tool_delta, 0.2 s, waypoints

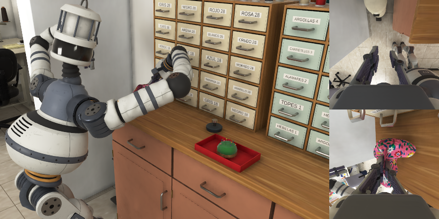R -48 481 1409, -47 73 50, 51 69 -52, 2. L -372 431 1543, 0 100 0, 68 0 -73, 30. Camera 1462, 0 40 92, 100 0 0

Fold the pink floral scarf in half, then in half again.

R500498500504503505502 L500500500
